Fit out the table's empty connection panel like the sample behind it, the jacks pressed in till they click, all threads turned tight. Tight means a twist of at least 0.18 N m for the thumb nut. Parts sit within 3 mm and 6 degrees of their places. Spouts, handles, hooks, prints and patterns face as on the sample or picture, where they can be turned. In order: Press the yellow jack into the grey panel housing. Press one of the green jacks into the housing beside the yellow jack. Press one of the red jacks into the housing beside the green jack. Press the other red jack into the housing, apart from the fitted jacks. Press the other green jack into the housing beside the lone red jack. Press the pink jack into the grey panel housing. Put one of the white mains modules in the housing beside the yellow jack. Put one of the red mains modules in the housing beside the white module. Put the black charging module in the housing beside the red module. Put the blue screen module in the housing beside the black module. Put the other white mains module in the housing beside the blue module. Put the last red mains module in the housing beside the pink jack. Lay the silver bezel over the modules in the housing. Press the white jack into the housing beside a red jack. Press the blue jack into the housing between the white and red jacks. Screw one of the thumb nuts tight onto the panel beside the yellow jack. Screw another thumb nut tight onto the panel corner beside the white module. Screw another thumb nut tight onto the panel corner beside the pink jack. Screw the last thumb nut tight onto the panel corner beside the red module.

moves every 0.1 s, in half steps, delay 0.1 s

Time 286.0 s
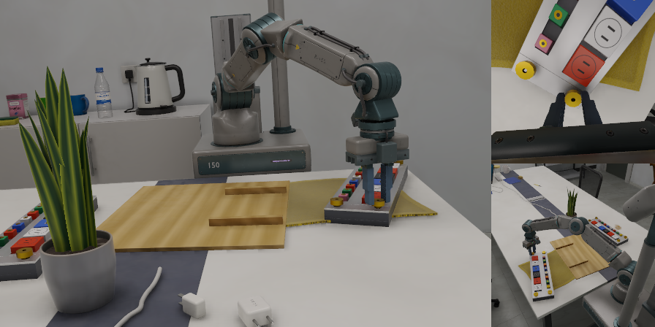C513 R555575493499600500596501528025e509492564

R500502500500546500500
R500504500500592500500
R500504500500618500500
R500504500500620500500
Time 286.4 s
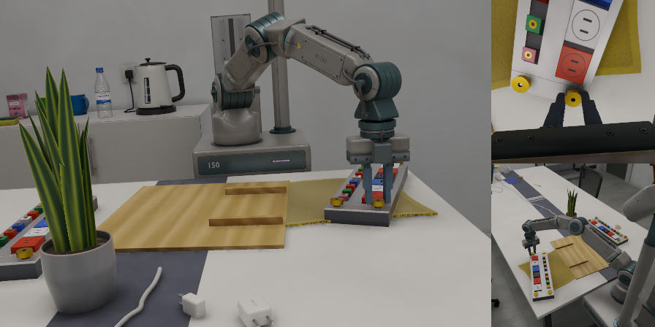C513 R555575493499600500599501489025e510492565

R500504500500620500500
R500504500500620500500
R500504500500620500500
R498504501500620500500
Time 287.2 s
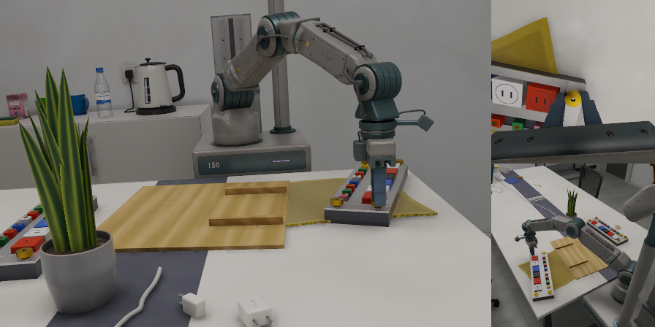C513 R555575493500600500480500402025e518490568

R499504502500620500500
R497504503500620500500
R497504503500620500500
R497504503500620500500
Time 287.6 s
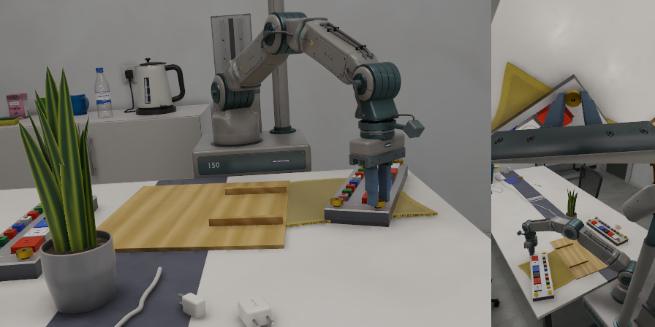C513 R555575493500600500415500448025e521490570

R497504503500622500500
R499504502500622500500
R499504502500620500500
R499504504500620500500
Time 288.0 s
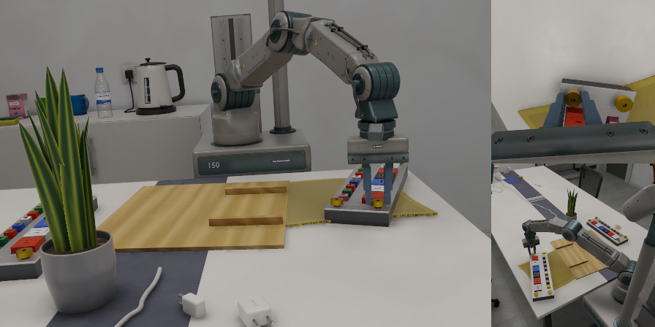C513 R555575493500600499404500528025e525490572

R499504504500620500500
R499504504502620499500
R501504502500620500500
R501504502500620500500
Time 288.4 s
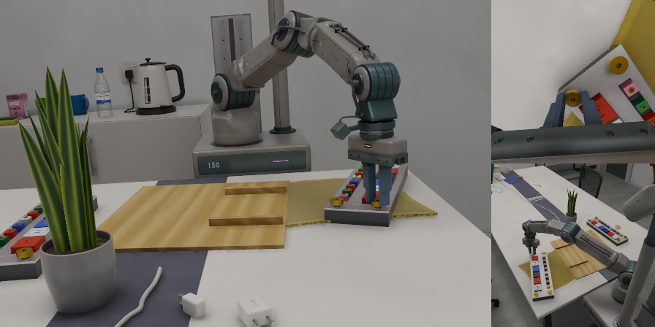C513 R554575493500600499455500589025e529491573

R501504502500622500500e524510512
R501504502500622500500
R501504502500620500500
R501504502500620500500
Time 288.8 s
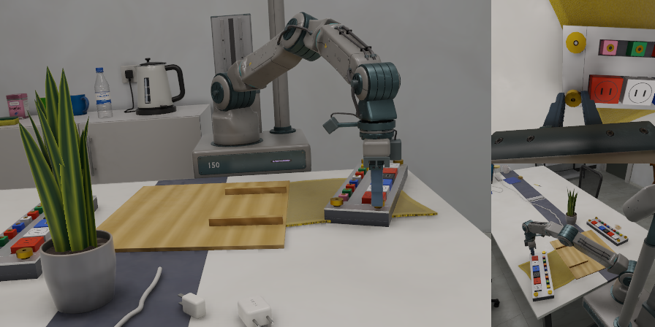C513 R554575493499600500536501593025e534493575

R501504502500620500500
R502504499500612500510
R500504500500574500509
R500504500499532498500
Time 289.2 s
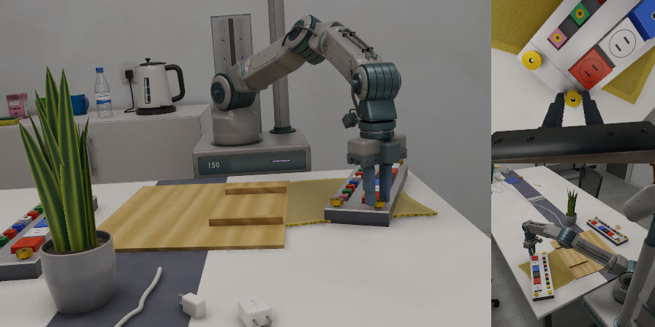C513 R555575493499600500591501542034e537495576

hold
R502496499500494500500
R502490499500456500500
R500484500500412500500
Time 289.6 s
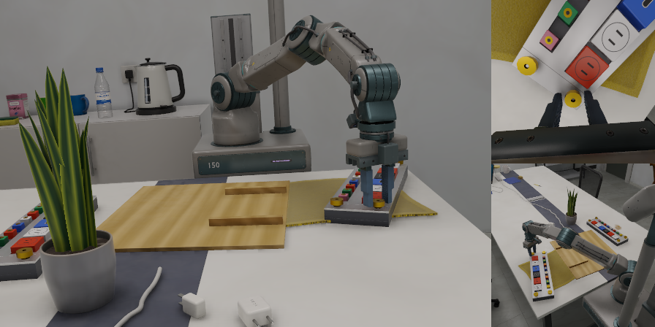C513 R555576493500600500592500539034e537495577

R498486501498388501500e489484497
R498494499500384500500e489492499
R500500500500382500500
R500500500500382500500
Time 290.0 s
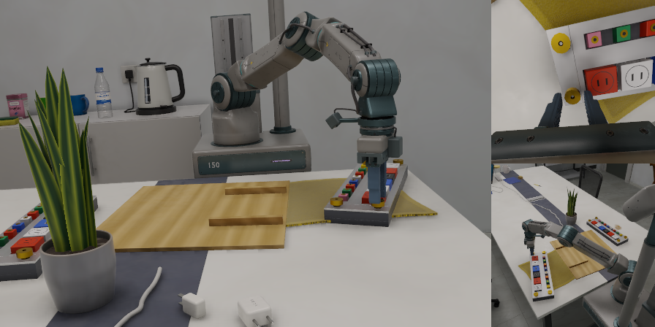C513 R555574493500600500539500592034e535493576

R498500501500382500500
R500500500500382500500
R500500500500382500500
R500498500500384500500
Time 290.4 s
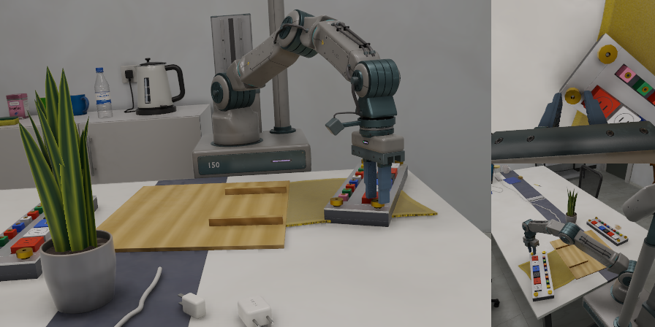C513 R555574493500600500458500591034e531491575

R500500500500384500500
R499500498500382500500
R500500500500382500500
R500498500500382500500
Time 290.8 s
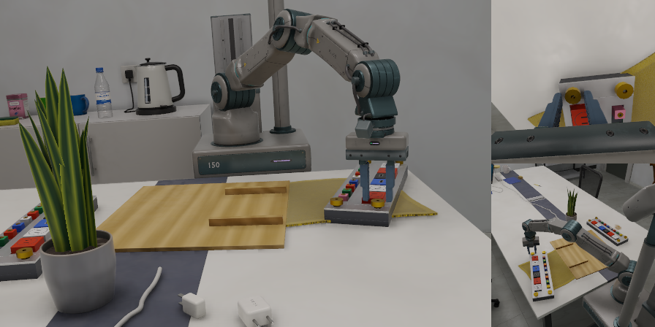C513 R555574493500600500405500531034e527490573

R500500500500382500500
R500500500500382500500
R500500500500384500500
R501500502500384500500
